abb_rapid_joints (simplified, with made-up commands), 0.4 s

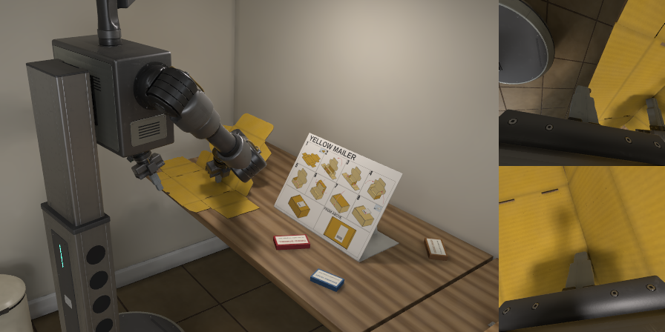R joints 42 6 -66 73 -46 -39 38, 523 76 18, 26 46 -85, 96 -24 16, 0. L joints 56 38 -119 129 -27 -64 46, 293 155 29, 30 -25 -92, 94 -8 33, 0. Torso joints 806. Base. Camera -686 -1290 887, 65 64 -41, 71 -70 3
T_ROB_R: MoveAbsJ [42.5,5.6,-66.1,72.6,-46.3,-38.5,37.5], v10, fine, tool0;
T_ROB_R: g_MoveTo 0.0;
T_ROB_L: MoveAbsJ [56.0,38.1,-119.0,129.4,-26.7,-64.1,46.4], v10, fine, tool0;
T_ROB_L: g_MoveTo 0.0;
Set_torso [806.0];
Set_base [0.0,0.0,0.0];

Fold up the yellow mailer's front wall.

T_ROB_R: MoveAbsJ [42.4,5.0,-66.9,70.2,-44.8,-37.9,36.0], v30, fine, tool0;
T_ROB_L: MoveAbsJ [56.5,38.6,-118.8,129.0,-26.7,-63.0,46.3], v10, fine, tool0;
T_ROB_L: g_MoveTo 0.5;
Set_torso [805.1];
